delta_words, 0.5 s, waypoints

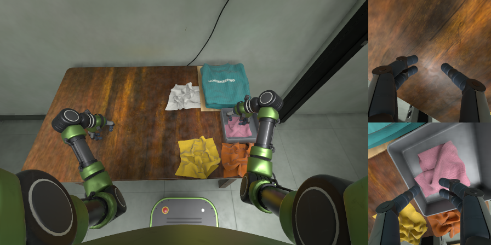R 273 762 450, -2 99 11, 96 5 -27, 35, tips 0 -27 146, 12 25 147, -12 25 147. L -403 767 379, -9 99 8, 80 2 60, 44, tips 0 31 146, 12 -30 147, -12 -30 147. Base. Head 0 60. Camera 859, 0 87 50, 100 0 0

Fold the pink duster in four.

R left 6 down 1 away 4 tipnear 2 cw 16 open 1t500500500i500500500m500500500 L right 0 open 1t500499500i500500500m500500500 B500500500 E501500
